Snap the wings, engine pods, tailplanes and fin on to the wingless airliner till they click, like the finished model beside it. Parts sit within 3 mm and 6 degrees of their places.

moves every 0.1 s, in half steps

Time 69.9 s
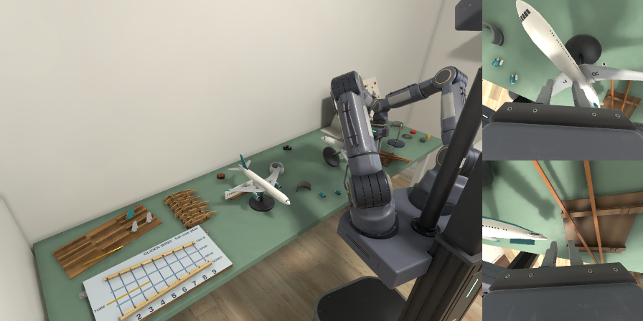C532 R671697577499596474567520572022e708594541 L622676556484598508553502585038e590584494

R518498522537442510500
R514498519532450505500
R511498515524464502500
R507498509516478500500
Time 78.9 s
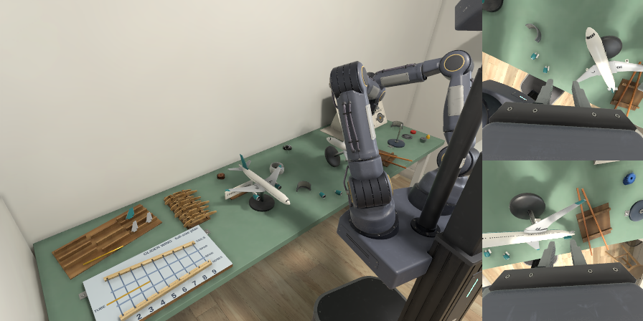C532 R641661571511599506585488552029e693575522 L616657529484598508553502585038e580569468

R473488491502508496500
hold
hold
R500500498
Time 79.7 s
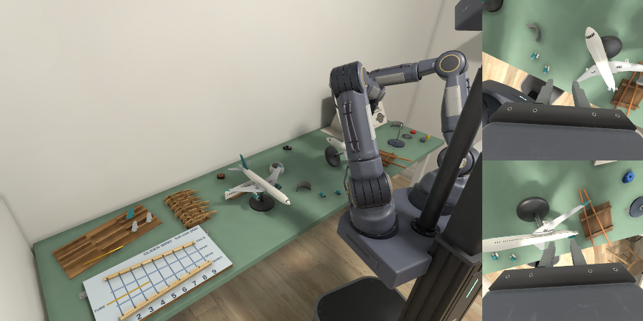C532 R637659570512599507586486549029e690575522 L616657529484598508553502585038e580569467

B474511527
B461516540
B451521550
B446523555
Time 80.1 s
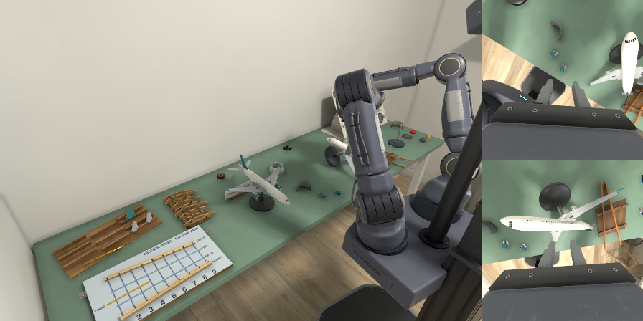C532 R624659551511599508580486558029e681575509 L607657508483598506543502590038e578569443

B445523556
B446522556
B455519547
B464515538
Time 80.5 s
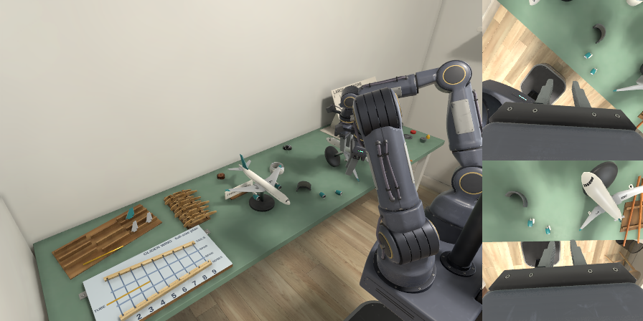C532 R607659521510599510570485570029e670575489 L597657476482598504529502596038e579569408

B476510526
B490504510
hold
hold
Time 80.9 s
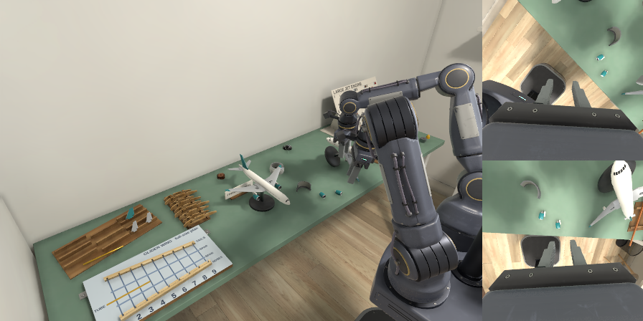C532 R604659512510599511567486573029e668575483 L596657467482598503524502597038e581569398

hold
hold
hold
hold
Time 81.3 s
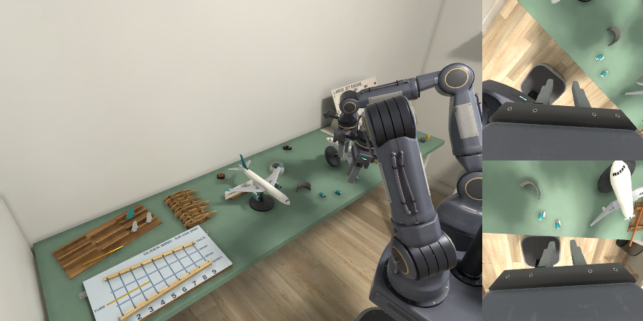C532 R604659512510599510567486573029e668575483 L596657467482598502524502597038e581569398

hold
R500514498
R500532498
R502558500500498500500
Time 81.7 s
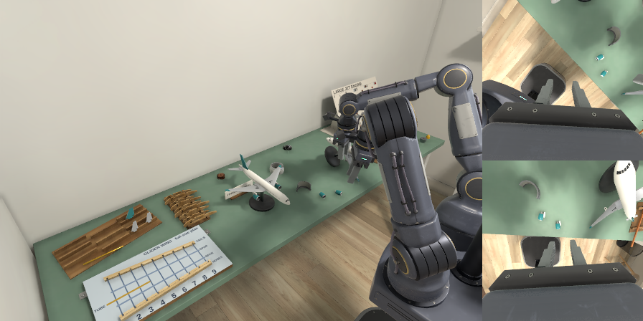C532 R604663512510599510567486573029e667576484 L596657467482598502524502597038e581569398

R500580500
R500604500500498500500
R500616500500498500500
R500610502
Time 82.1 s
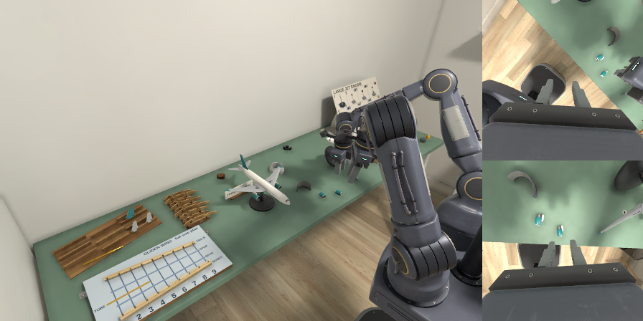C532 R604683513510599510566486574029e660582489 L596657467482598502524502597038e581569398

R500596500500498500500
R500564500
R502542498502498502500
R502520498
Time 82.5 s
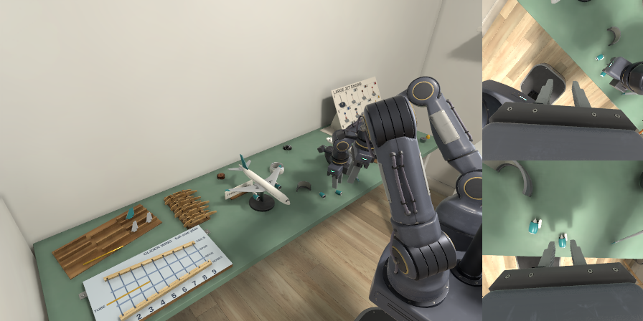C532 R603699513510599511565486575029e654588492 L596657467482598502524502597038e581569398

R502506498
hold
hold
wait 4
R500502500
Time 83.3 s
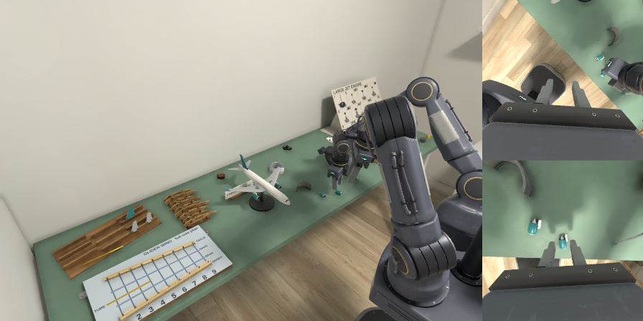C532 R604700513509599511565486575029e653588493 L596657467482598502524502597038e581569398

R500506500500502500500
R500508500
R500510500500502500500
R502510500
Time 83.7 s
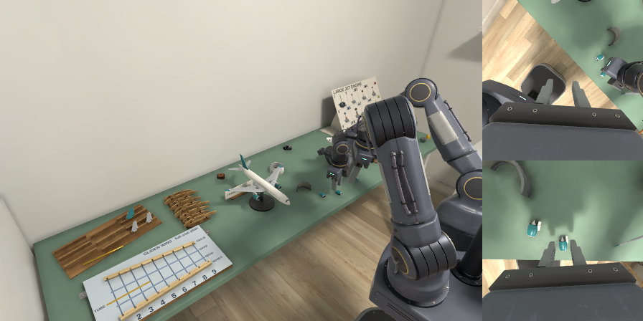C532 R603702514509599511566486574029e652590493 L596657467482598502524502597038e581569398

R502510500
R502510500
R500510500
R502510500
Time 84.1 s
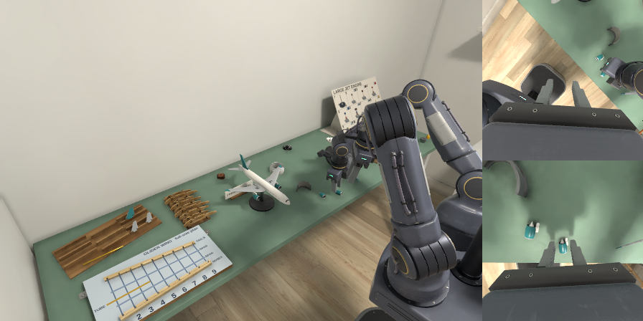C532 R604705514509599511566486574029e651591494 L596657467482598502524502597038e581569398

R502510500
R502510498
R502510498
R502512498
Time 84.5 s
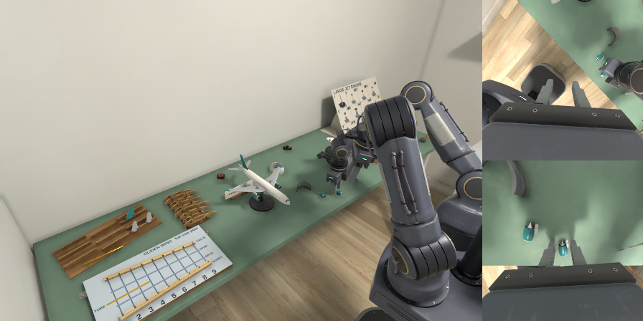C532 R604707514509599511566486574029e650592494 L596657467482598502524502597038e581569398

R502510500
R502506500
R502502500
hold
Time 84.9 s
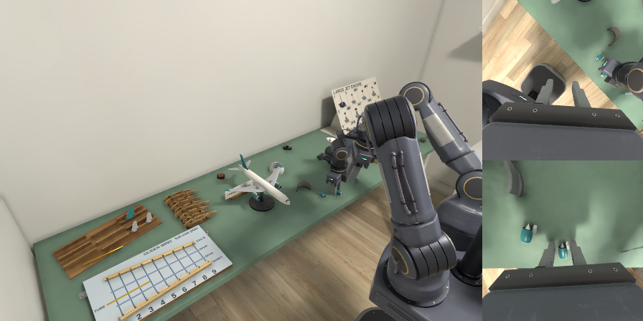C532 R604709515509599511566486574029e650593495 L596657467482598502524502597038e581569398

R500500498
hold
hold
R500498498500500500497
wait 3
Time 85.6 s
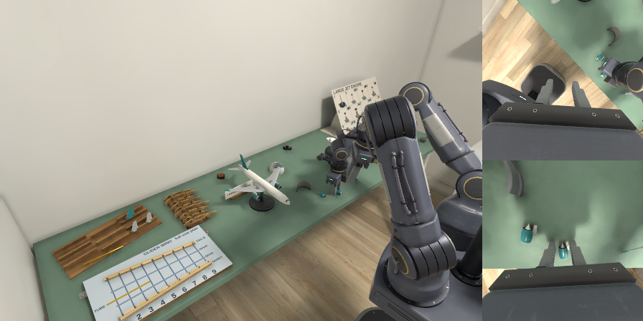C532 R604709514509599510566486574026e650593495 L596657467482598502524502597038e581569398

R502498500500500500497
hold
R500498498500500500497
hold
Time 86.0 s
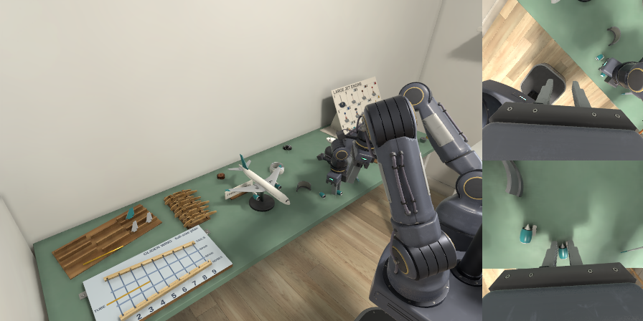C532 R604709515510599510566486574020e650593495 L596657467482598502524502597038e581569398

R500498498500500500497
hold
R502498498500500500497
hold
R500496498500500500497 L500498500502498498492
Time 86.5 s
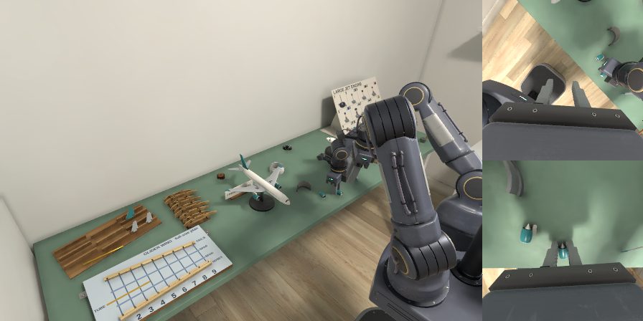C532 R604709514510599510566486574018e650593495 L596657467482598502524502597038e581569398

R500488498 L498496504507494493500
R500474500500502500500 L495496512514486485500
R498460498500504502500 L492494519520478476500
R494446499500512504500e525478494 L489492527523470466500
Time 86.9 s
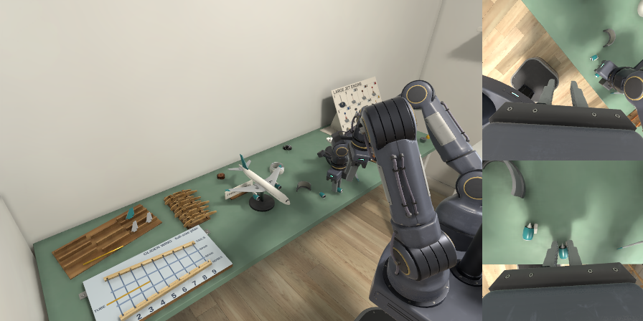C532 R604704515509599510567486573018e652591494 L595656470492599510514491599030e579569394

R490430503500524504500e529476491 L485488533526466458500
R483414506497540508500 L484486539527462452500
R475404508495558512500 L484484539525462450500
R469400511493570513500 L484482537523462448500
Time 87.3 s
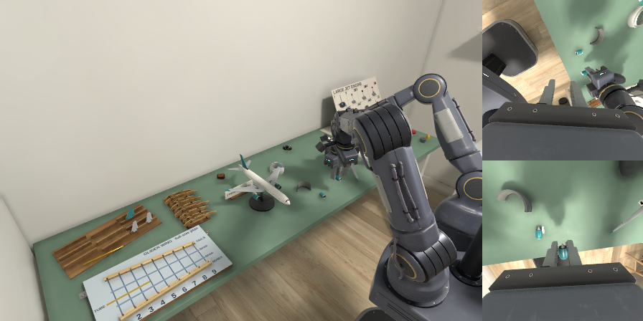C532 R600687516506600506585492551018e658585491 L591654478519594529482474595030e572571388

R467400513489578511500 L482484536519464446500
R467408509485580513500 L480486538514464443500
R469422505483578512500 L478486542510464443500
R474436503479578512500 L476486544504462438500
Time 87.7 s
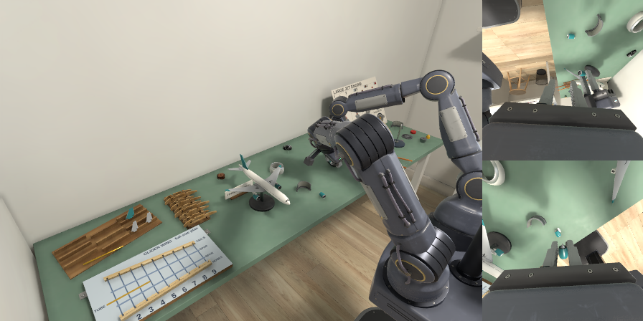C532 R593668518496600495600503496018e660581488 L587651486544576548447480582030e563576386

R474452497475574514500 L474486544500464438500
R476464498471574513500 L472488543496466435500
R476468496467572511500 L472488543494470435500
R477468494463570508500 L472488543493474431500
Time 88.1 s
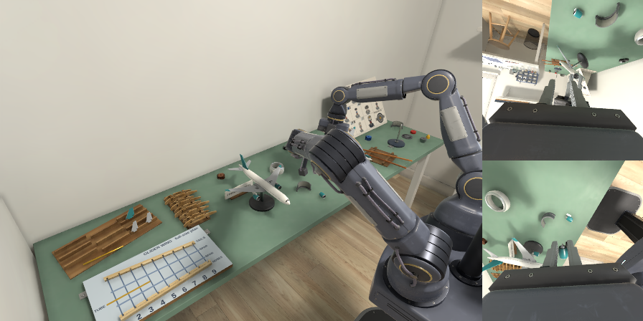C532 R587659518481596479582505443018e662581488 L580648496561552560425512566030e551586389

R477468494461568506500 L470486543491478431500
R479468494457568504500 L470486543487480430500
R479468494456564500500 L470486541487486430500
R479468494454558497500 L472486539488490435500
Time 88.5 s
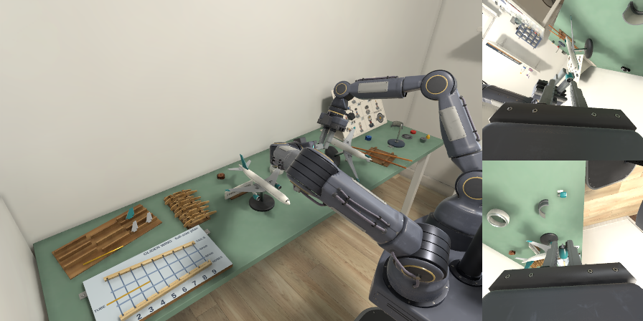C532 R582652517464586465545483412018e663582490 L574646505572523566435556552030e541601395

R480472494458550498500 L473488533490494443500
R486478495466540497500 L479490526491496453500
R492484497476526498500 L486494517493498467500
R496490498484514498500 L493494507496500481500
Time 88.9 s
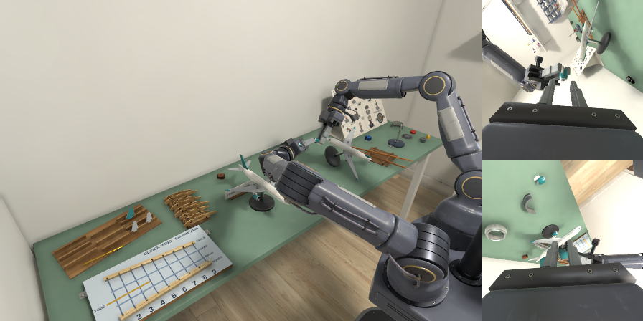C532 R579648516454577456518460410018e664583492 L568644512574502567457578545030e536612400

L500496502
hold
hold
L502500498
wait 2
